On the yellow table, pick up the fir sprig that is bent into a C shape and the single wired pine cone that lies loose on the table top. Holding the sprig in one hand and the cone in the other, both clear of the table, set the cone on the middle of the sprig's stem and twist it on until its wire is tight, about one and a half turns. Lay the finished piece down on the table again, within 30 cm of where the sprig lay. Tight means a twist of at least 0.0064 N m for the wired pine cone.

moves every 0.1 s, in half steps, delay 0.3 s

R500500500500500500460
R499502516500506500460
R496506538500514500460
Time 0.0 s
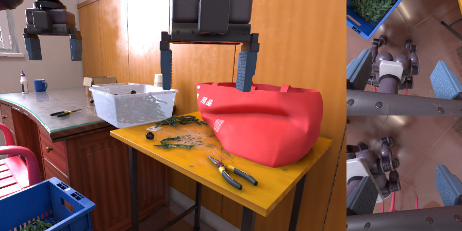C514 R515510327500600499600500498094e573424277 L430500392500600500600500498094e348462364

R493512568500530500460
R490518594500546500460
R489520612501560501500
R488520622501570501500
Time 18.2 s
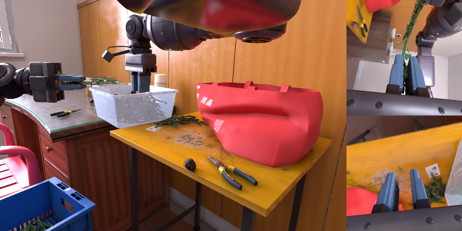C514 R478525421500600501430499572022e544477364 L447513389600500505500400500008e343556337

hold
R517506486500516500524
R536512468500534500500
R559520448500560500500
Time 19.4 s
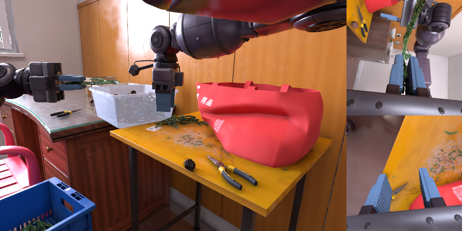C514 R500535400500600501527499596046e562473343 L447513389600500505500400500008e343556337

R543568427499562501500
R530560440500534500500
R523546456
R511526474
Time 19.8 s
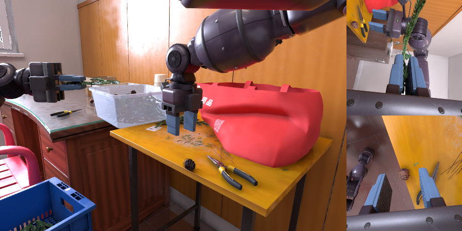C514 R512549383500600500583500556046e569469327 L447513388600500505500400500008e343556337

hold
hold
hold
hold
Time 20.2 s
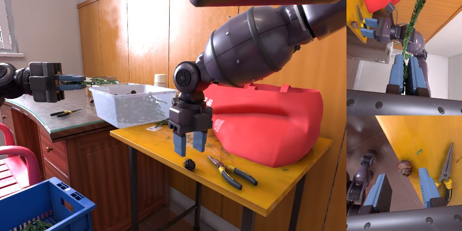C514 R515555377500600500586500551046e570468323 L447513388600500505500400500008e343556337

hold
R500500503
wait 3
R496504496508498489496
R493506493517494474500
R491508492522494466500
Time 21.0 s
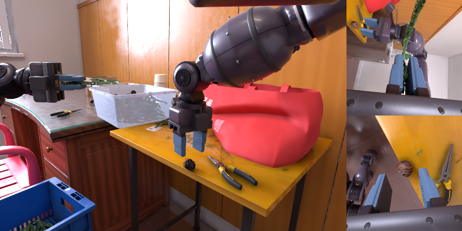C514 R515555377500600500586500551046e570468324 L447513389600500505500400500008e343556337

R494506494523494464500
R496508496525494463500e491534527
R497508497525492463500e488544527
R497512500526492461500e486552529
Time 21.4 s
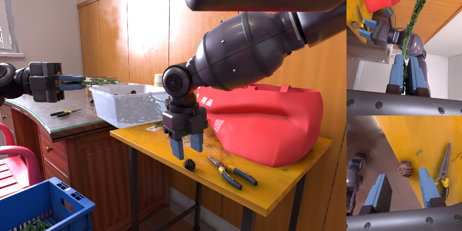C514 R514556376517598512582479553041e569473327 L447513389600500505500400500008e343556337

R501518501525494466500e483558523
R507524507518496476500
R513534510
R514532511
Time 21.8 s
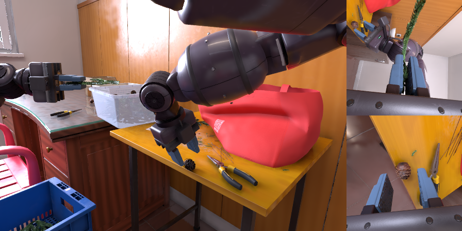C514 R513559375541586530570449551042e567483332 L447513389600500505500400500008e343556337

R511524508500500500500
R507512504
hold
hold
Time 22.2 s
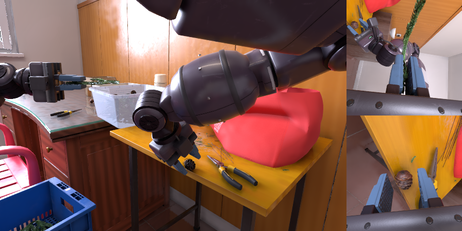C514 R515564377547581535565442549042e566488332 L447513389600500505500400500008e343556337

hold
hold
hold
R499500501500500500481
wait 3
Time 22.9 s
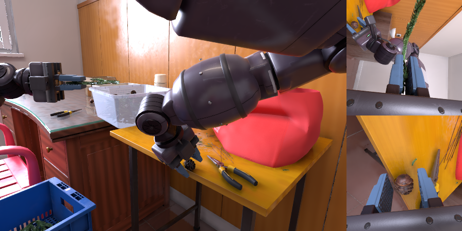C514 R516565378547581535565441549042e566488332 L447513389600500505500400500008e343556337

hold
R506496503
R504492504
R504480507501500499496
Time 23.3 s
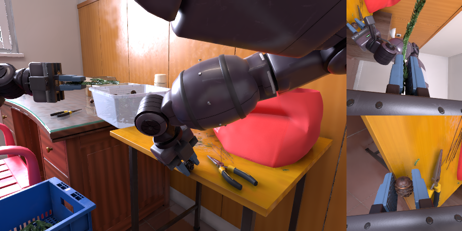C514 R515566377546582535565442549025e566488332 L447513389600500505500400500008e343556337

R500474514496500504500
R493476521488500516500
R491482530479500527500
R491490533472500537500
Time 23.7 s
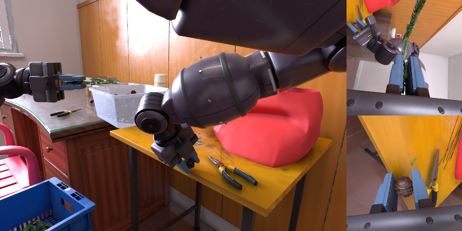C514 R516563378546581535565442549025e566486332 L447513389600500505500400500008e343556337

R491496530470500540500
R489498528470500540500
R489500528470500540500
R489498528470500540500
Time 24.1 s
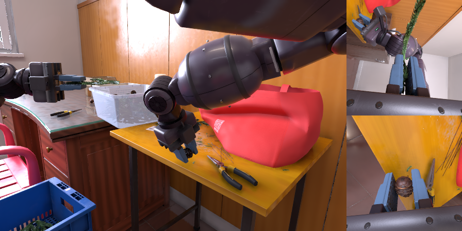C514 R514560384529593521575465556025e567479332 L447513388600500505500400500008e343556337

R489500528471500542500
R488502533471500542500
R488512533475500534500
R489522531485500521500
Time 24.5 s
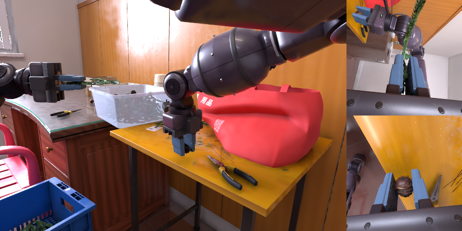C514 R512560389505600503580495560025e567478333 L447513388600500505500400500008e343556337

R493526521493500510500e486522523
R497524509
R499516501
hold
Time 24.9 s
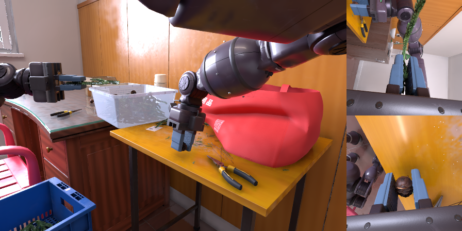C514 R510563396480597486578524558025e564484338 L447513389600500505500400500008e343556337

hold
hold
hold
hold
